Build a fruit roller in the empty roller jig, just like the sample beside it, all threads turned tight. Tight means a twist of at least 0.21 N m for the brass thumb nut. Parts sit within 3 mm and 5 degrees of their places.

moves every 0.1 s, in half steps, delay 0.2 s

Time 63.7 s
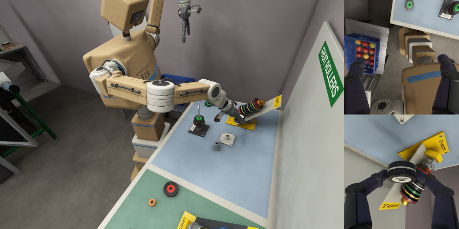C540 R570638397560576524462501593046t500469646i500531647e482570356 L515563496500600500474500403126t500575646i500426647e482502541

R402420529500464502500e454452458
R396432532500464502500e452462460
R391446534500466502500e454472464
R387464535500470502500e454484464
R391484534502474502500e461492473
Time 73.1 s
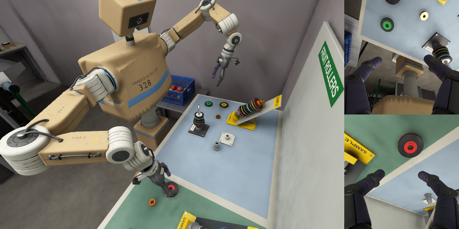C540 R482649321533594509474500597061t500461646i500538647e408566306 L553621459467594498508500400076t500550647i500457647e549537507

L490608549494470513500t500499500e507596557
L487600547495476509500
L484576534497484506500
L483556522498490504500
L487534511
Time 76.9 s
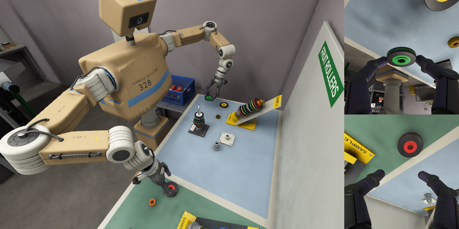C540 R483649321533594509474500597061t500461646i500538647e408565306 L547653469456587477545500411049t500533646i500467647e552566527

L465406423500484502500
L463416417500484502500
L460422409498486502500
L457434402498486502500
L455448398500486502500
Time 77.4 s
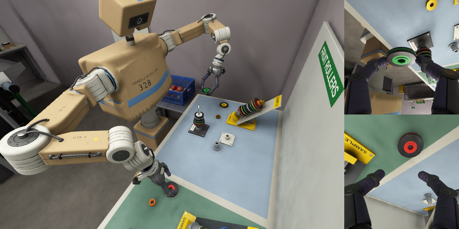C540 R483649321533594509474500597061t500461646i500538647e408566306 L538627450460587472557500418049t500533646i500467647e552555523

L454466396500488502500e509478408
L456484396498488500500e505486406
L467504422498492500500
L477518451498496502500
L489522477
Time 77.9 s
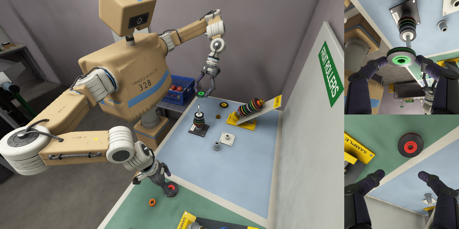C540 R483649321533594509474500597061t500461646i500538647e408566306 L526616422463587468566500425049t500533646i500467647e554548501

L495518493498498500500
L500510502
hold
hold
hold
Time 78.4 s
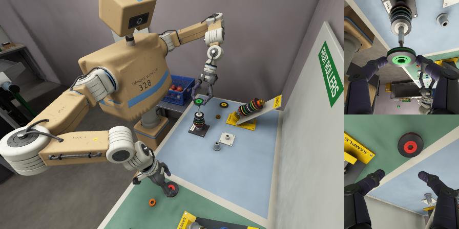C540 R483649321533594509474500597061t500461646i500538647e408566306 L523621414463587466567500426049t500533646i500467647e554551493

hold
hold
hold
L499498506
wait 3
L500512502
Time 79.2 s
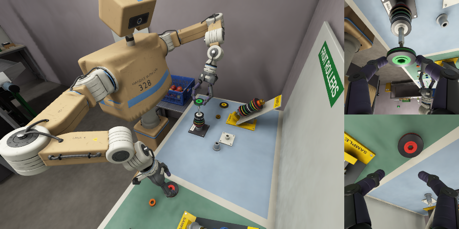C540 R482649321533594509474500597061t500461646i500538647e408566306 L523621415463587466567500426049t500533646i500467647e555551494

L500526500502502500500
L500532502
L498530502
L498526504
L498522504
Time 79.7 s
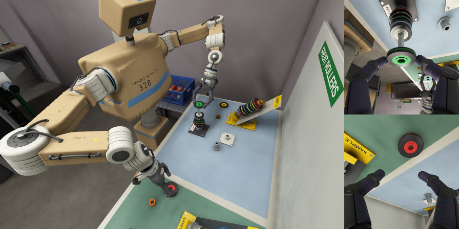C540 R482649321533594509474500597061t500461646i500538647e408566306 L523626414463587468567501426049t500533646i500467647e555554492

L500528504
L500540504
L500544504
L500542502
L498524502
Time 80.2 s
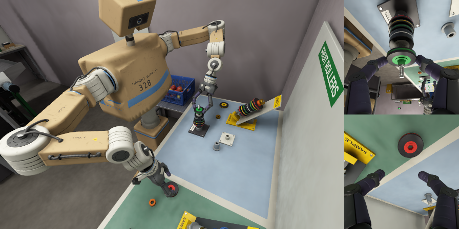C540 R482649321533594509474500597061t500461646i500538647e408566306 L523636414463587468567501426049t500533646i500467647e556559491

L498506504
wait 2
L500498504t500487497i500520495
L500496504t500496499i500507499
L500490504t500501500i500499500
L502482504t500503500i500497500
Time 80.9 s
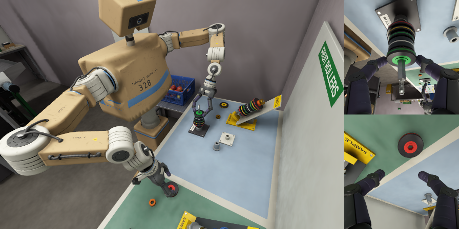C540 R482649321533594509474500597061t500461646i500538647e408566306 L523640414463587467567501426050t500533646i500467647e556563490

L512468516t500505500i500495500e498476514
L528460533500498500500t500515500i500485500e498470534
L550468558500492500500t500513500i500487500e499478562
L567486580500486500500t500508500i500491500
L574508591498482500500
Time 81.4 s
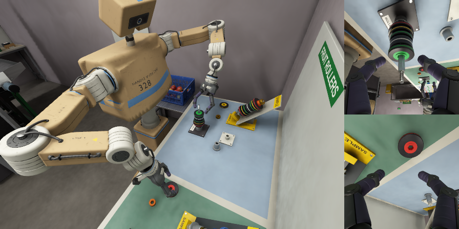C540 R482649321533594509474500597061t500461646i500538647e408566306 L526635417463587467567501426064t500540646i500460647e556559494

L578526596500478500500
L579538598500474500500
L578542596500472500500
L576546593500472498500
L574548591500472498500e477518556
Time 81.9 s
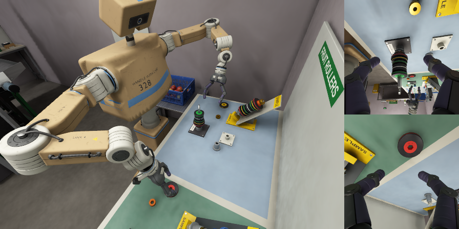C540 R483649321533594509474500597061t500461646i500538647e408566306 L547638440470586460580500440080t500548646i500452647e554562520

L572552589500474500500
L569556584500478500500
L553552565502484498500
L535546542502490498500
L516534518
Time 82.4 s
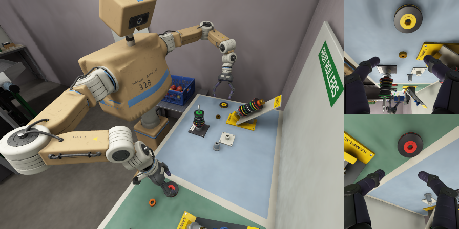C540 R483649321533594509474500597061t500461646i500538647e408566306 L568652464480586453592500461080t500548646i500452647e548568535

L504520502
L498508498
hold
hold
hold
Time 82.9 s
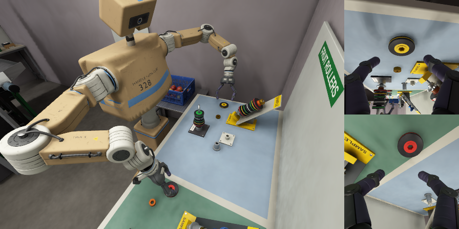C540 R483649321533594509474500597061t500461646i500538647e408566306 L574661469482586453594500465080t500548646i500452647e548572534

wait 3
L496496498
hold
hold
L498498500
hold
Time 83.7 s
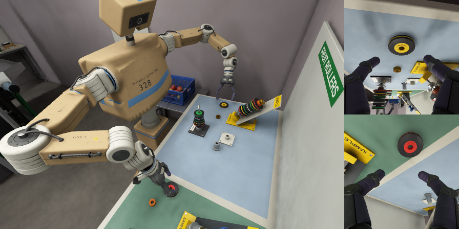C540 R483649321533594509474500597061t500461646i500538647e408566306 L574661469482587453594500465080t500548646i500452647e549572534

L496506498t500495500i500504500
L495522493
L495534489i500504500
L495538489t500499500i500503500
L497530494t500493500i500512499
L496520496t500497500i500505500
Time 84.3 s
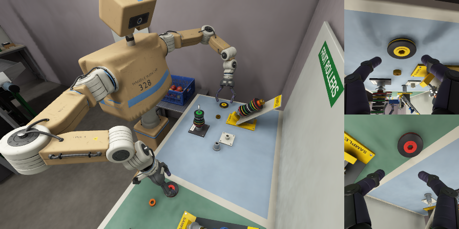C540 R483649321533594509474500597061t500461646i500538647e408566306 L573666467482587453594500465073t500544646i500455647e550574532

L496508498t500501500i500499500
hold
Li500495500
Li500496500
hold
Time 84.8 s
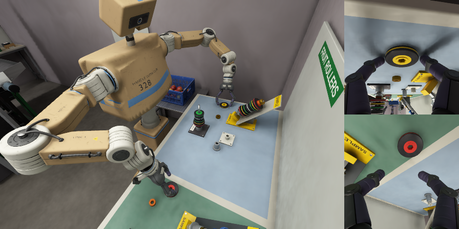C540 R483649321533594509474500597061t500461646i500538647e408566306 L573671466482587453594500465066t500542646i500460647e550577530

L498500500t500488500i500512500
Li500512500
L498498502t500488500i500512500
L498490502t500499500i500501500
L498474500t500493498i500511498
L496450498t500487497i500521495
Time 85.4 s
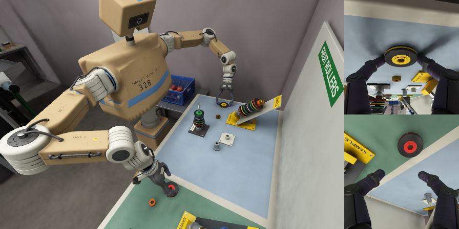C540 R482649321533594509474500597061t500461646i500538647e408566306 L573671466482587453594500465057t500536647i500463647e550577530

L489424491500504500500t500482496i500527493
L476398477500508500500t500483496
L462386461500512500500t500482496i500526494e500446500
L451388450500514500500
L443396439500516502500
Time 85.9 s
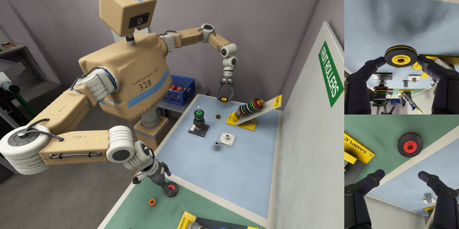C540 R483649321533594509474500597061t500461646i500538647e408566306 L570655463481587453593500462055t500535646i500464646e549570534

L434404430500518502500
L428412425500518502500
L424422423500516500500
L421434418500516500500e516458433
L417444414500516502500
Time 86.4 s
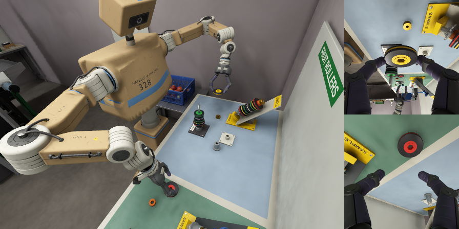C540 R483649321533594509474500597061t500461646i500538647e408565306 L554628447475587457586500449055t500535646i500464646e551558528

L416458412498514502500
L412476407498514502500
L423496421498510502500
L442512441498506502500
L465520468
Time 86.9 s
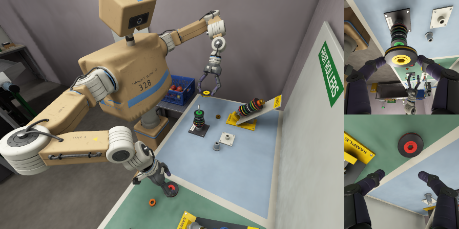C540 R482649321533594509474500597061t500461646i500538647e408566306 L532616423470587461578500438055t500535646i500464646e554550506

L483520488
L494514499
L500504504500500500500
L500500504
hold
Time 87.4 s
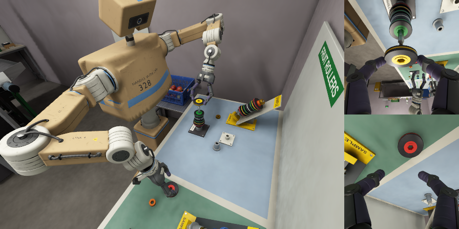C540 R482649321533594509474500597061t500461646i500538647e408566306 L523621414468586461577500436055t500535646i500464646e555552496

hold
hold
hold
L501498506
hold
hold
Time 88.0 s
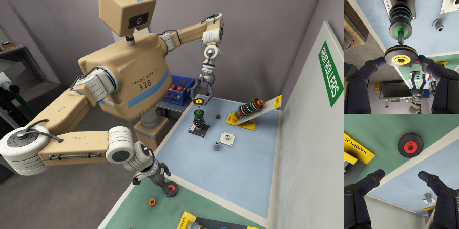C540 R482649321533594509474500597061t500461646i500538647e408566306 L523621414468587462577500436055t500535646i500464646e555552495

hold
L498512502502502498500
L498528502e500506484
L498532502
L498532502500500498500
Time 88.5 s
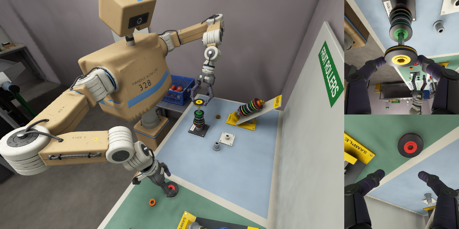C540 R482649321533594509474500597061t500461646i500538647e408566306 L523623414468587463576500435055t500535646i500464646e555553495

L500528502
L500526504500500500500
L500534504
L498542504
L500528504
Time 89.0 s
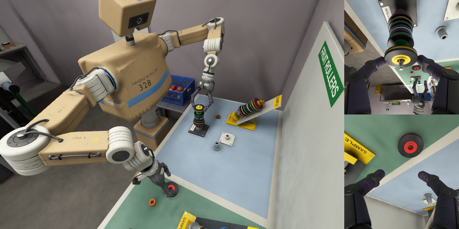C540 R482649321533594509474500597061t500461646i500538647e408565306 L523632414468587463576500435055t500535646i500464646e556557493

L500508504
hold
hold
R479512508503494494500t500490500i500510500 L498498502t500491498i500514498
R462526514506486487500 L498496502t500499500i500501500
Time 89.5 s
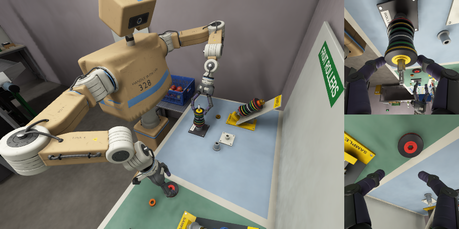C540 R482649321533594509474500597061t500461646i500538647e408565306 L523637414468587463576500435055t500535646i500464646e556560492

R464542514506480481500i500508500 L498490502t500502500i500498500
R476548513507478479500 L500482504t500504500i500496500
R489540509506484485500 L512470518t500507500i500494500
R499524506503494492500 L528460533500498500500
R502510504500498496500 L555462551502488498500i500497500
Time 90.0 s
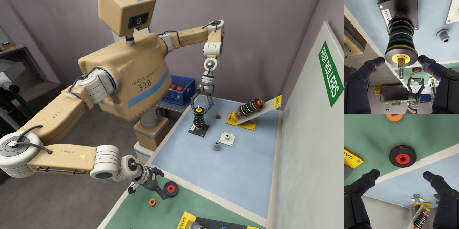C540 R476657324543589518461500592079t500451646i500547647e397571308 L523635414468587463576500435060t500538646i500461646e556560492

R500502504 L580468560502474498500t500501500
L597482564504460496500
L606496563508452497500e491492561
L612504561508446497500
L610508559511444495500
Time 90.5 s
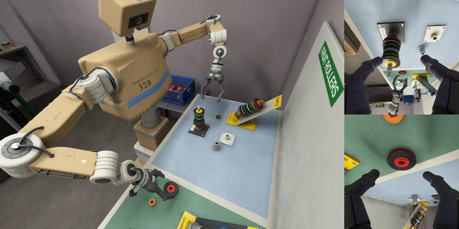C540 R476661324546587520458500591080t500451646i500548647e396573308 L543628428479589459589500454070t500543646i500457647e555556509

L614510561510442497500
L610512559510444497500
L612514559510448499500
L606514555508456499500
L585510544506468499500
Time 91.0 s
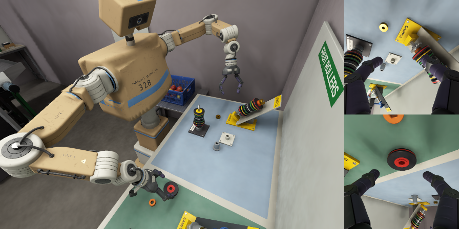C540 R476661324545587520459500591080t500451646i500548647e396573308 L575631443501593462600501504070t500543646i500457647e553556519

L563508531504480498500e504498484
L540504521
L523500513500498498500
L509498505
hold
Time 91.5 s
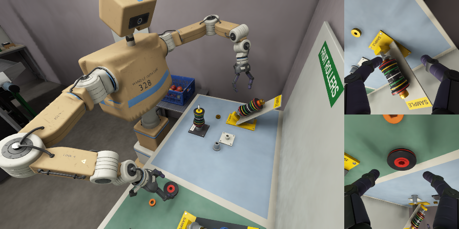C540 R476661324545587520459500591080t500451646i500548647e396573308 L594633452508594467597501525070t500543646i500457647e554557517

hold
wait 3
L496498500
hold
hold
hold
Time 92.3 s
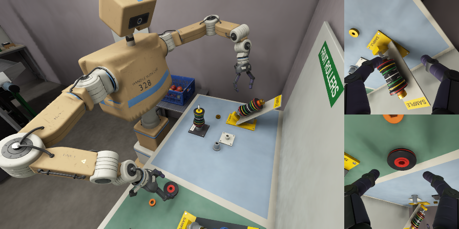C540 R476661324545587520459500591080t500451646i500548647e396573308 L595634452508594467597500525070t500543646i500457647e554557517

R504514504t500504500i500497500
R509530505t500509500i500489500
R509538505t500504500i500495500
R507534507t500499500i500501500
R505524507
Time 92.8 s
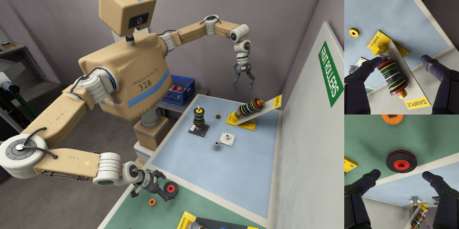C540 R478665325545587521458500591073t500455646i500544647e398574307 L595634452508594467597500525070t500543646i500457647e554557517

R504514504
hold
hold
Ri500501500
hold
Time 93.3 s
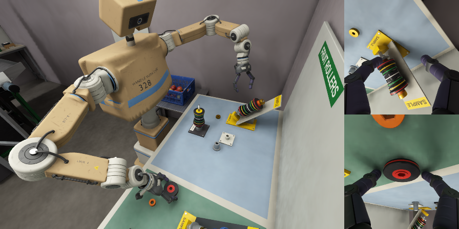C540 R479671325545587521459500591074t500454646i500545647e402577307 L595634452508594467597500525070t500543646i500457647e554557517

hold
Ri500501500
hold
R498498500i500502500
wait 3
R498498502t500512500i500489500
Ri500488500
R498492502t500512500i500488500
R498482502t500502500i500496500
R500462504500498500500t500508498i500487498
R503440508500494500500t500515497i500477496
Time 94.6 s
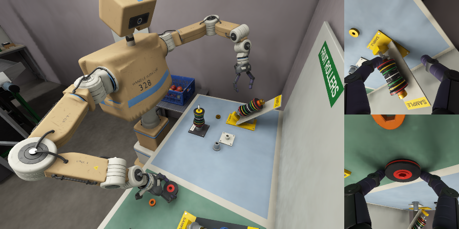C540 R479671325545587521459500591063t500462646i500541647e402576307 L595634452508594467597500525070t500543646i500457647e554557517

R511418525500490500500t500517496i500473494e498468498
R521400547500484500500t500518496i500472494
R531398566500478500500
R535404579502474500500t500518496
R540414585502474500500
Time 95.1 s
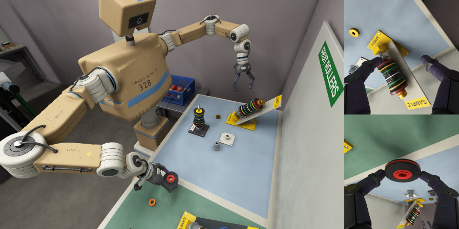C540 R482653330544587524452501588061t500463646i500540647e400570307 L595634452508594467597500525070t500543646i500457647e554557517

R544418594500472500500
R543428598500470502500e596448509
R546432604500468500500e604446520
R548440606502468500500e603454528
R548446608502468500500e606460538
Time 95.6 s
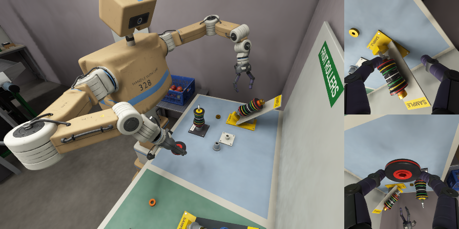C540 R493631353537587534432500573060t500463646i500540647e419559307 L595634452508594467597500525070t500543646i500457647e554557517

R550454608502470500500e605464548
R552460611500472498500e604468560
R550470610500474498500e599478568
R551478615502474498500e598486578
R550492610502478498500e587494581
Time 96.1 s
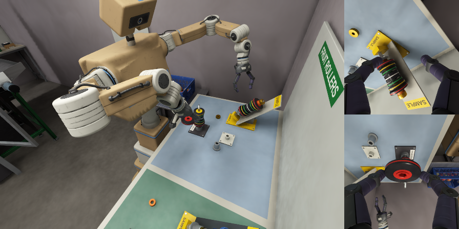C540 R507618382525587542414500551060t500463646i500540647e447548318 L595634452508594467597500525070t500543646i500457647e554557517

R545502602500484498500
R533512578500490498500
R519518548502496498500
R507518523
R501516506500500498500
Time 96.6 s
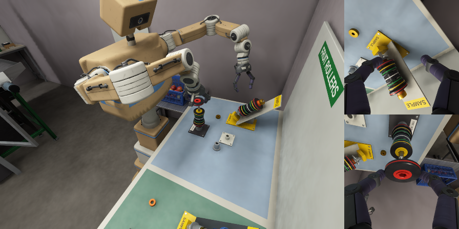C540 R521617410517587546406500535060t500463646i500540647e469546338 L595634453508594467597500525070t500543646i500457647e554557517

hold
R498502500
hold
R496498500
R496498500
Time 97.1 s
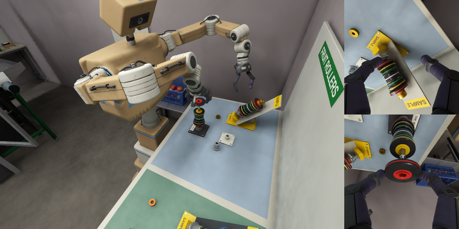C540 R522621413517587547406500534060t500463646i500540647e472548341 L595634452508594467597500525070t500543646i500457647e554557517

R496510498
R498524498498500502500
R498530498
R498530500498500500500
R496526500
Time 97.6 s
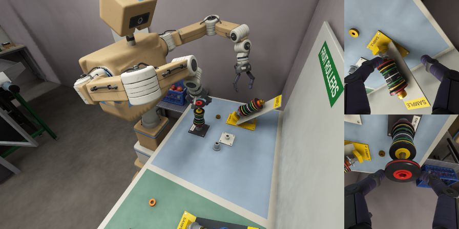C540 R523625413516587546406500534060t500463646i500540647e473550341 L595634452508594467597500525070t500543646i500457647e554557517

R496520500
R496524500
R496526500
R496516498
R496504498
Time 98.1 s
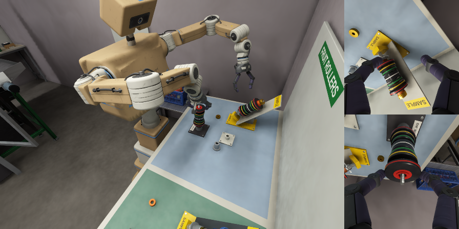C540 R523632413516587546406500534060t500463646i500540647e475555342 L595634452508594467597500525070t500543646i500457647e554557517

R496498500
hold
hold
hold
R496496498
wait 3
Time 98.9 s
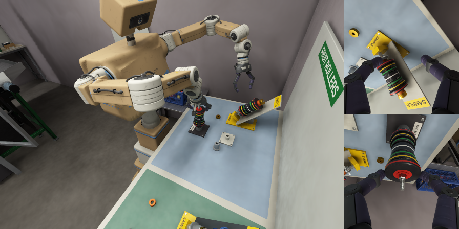C540 R523634413517587546406500534060t500463646i500540647e475556342 L595634452508594467597500525070t500543646i500457647e554557517

Rt500509498i500486498
R496494500t500499500i500499500
R496488500t500498500i500502500
R495482495t500496500i500504500
R490472481t500493500i500506500
R482464462t500493500
R467468436t500496500i500502500
